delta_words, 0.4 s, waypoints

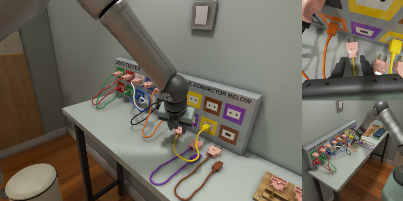R 111 359 555, 19 87 46, 92 0 -38, 38. Camera 403, 2 41 91, 100 -4 0

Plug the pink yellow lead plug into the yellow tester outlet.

R right 7 down 25 away 14 cw 1
